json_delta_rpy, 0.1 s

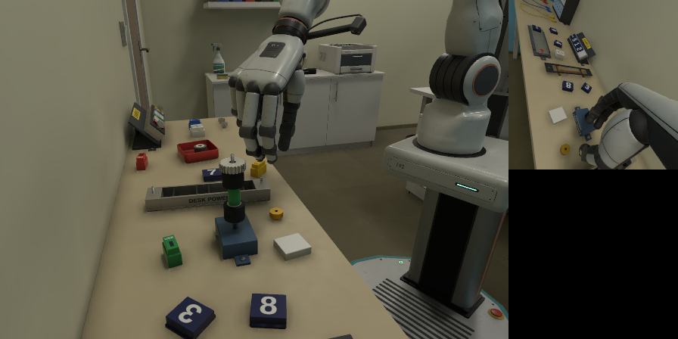R 587 -89 154, 1 0 -100, 95 31 1, 42, tips 21 35 177, 33 98 178, 9 98 178, -14 57 93, -30 55 84. Camera 982 350 366, -57 -72 -40, -78 62 -1

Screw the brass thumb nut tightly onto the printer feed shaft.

{"arm": {"position": {"x": -1.7, "y": -0.5, "z": -22.1}, "rotation": {"roll": 0.1, "pitch": 0.0, "yaw": 0.2}}}
